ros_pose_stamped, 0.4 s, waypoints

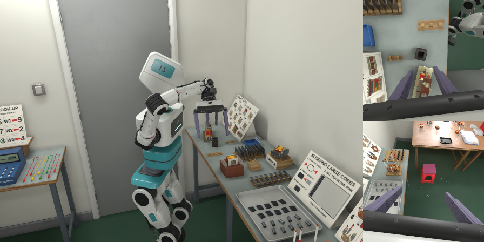R 429 -257 466, 27 -58 -77, -91 -42 0, 128. L 229 521 169, 0 0 -100, -77 -64 0, 61. Base. Camera 728 -1478 1060, -33 86 -38, 94 33 -5
right_pose: {position: {x: 0.4291, y: -0.2571, z: 0.4663}, orientation: {x: 0.793, y: -0.505, z: 0.288, w: 0.184}}
right_gripper: {position: 0.1280}
left_pose: {position: {x: 0.2293, y: 0.5209, z: 0.1688}, orientation: {x: 0.905, y: -0.426, z: -0.001, w: 0.001}}
left_gripper: {position: 0.0612}
base: {forward: 0.0000, left: 0.0000, turn_left: 0.000}

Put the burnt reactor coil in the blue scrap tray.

right_pose: {position: {x: 0.4290, y: -0.2573, z: 0.4663}, orientation: {x: 0.793, y: -0.505, z: 0.288, w: 0.185}}
left_pose: {position: {x: 0.2554, y: 0.4953, z: 0.0952}, orientation: {x: 0.823, y: -0.568, z: 0.000, w: 0.001}}
left_gripper: {position: 0.0688}
